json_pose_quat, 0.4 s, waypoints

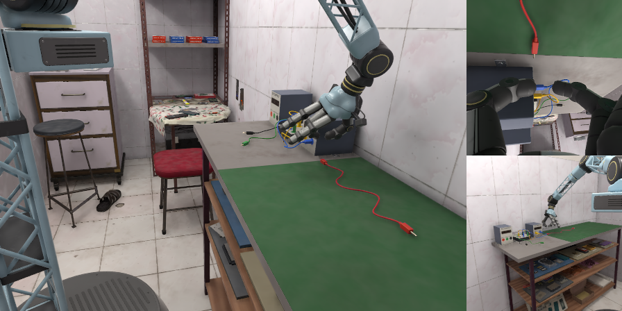R 702 -361 934, 4 44 -90, -94 32 11, 23, tips 0 -24 158, 30 124 157, 0 22 160, -30 125 157. Camera -100 -922 1242, 58 72 -37, 78 -62 2
{"arm": {"position": [0.702, -0.361, 0.934], "rotation": [0.146, -0.558, 0.799, 0.172], "gripper": 0.023, "thumb": [0.000, -0.024, 0.158], "index": [0.030, 0.124, 0.157], "middle": [0.000, 0.022, 0.160], "ring": [-0.030, 0.125, 0.157]}}

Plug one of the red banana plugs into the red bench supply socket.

{"arm": {"position": [0.707, -0.374, 0.863], "rotation": [0.189, -0.500, 0.825, 0.184], "gripper": 0.022, "index": [0.030, 0.124, 0.158], "middle": [0.000, 0.023, 0.160]}}
